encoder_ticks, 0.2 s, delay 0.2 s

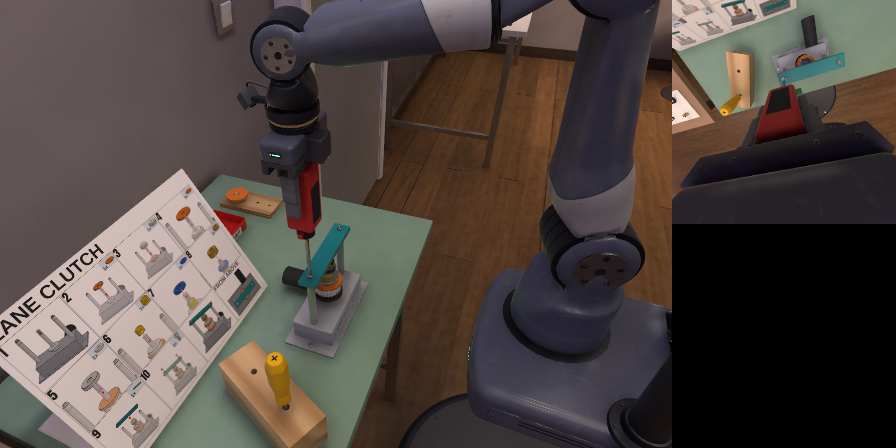R joints -15 18 82 0 80 14, 454 107 1129, -1 0 -100, 2 -100 0, 42. Torso joints 532. Base. Camera 181 584 1533, 32 -70 -64, -92 -40 -3
1877,2255,2983,2050,2960,2205,42,532,0,0,2048

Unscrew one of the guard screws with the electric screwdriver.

1901,2235,2918,2050,3048,2181,32,532,0,0,2048
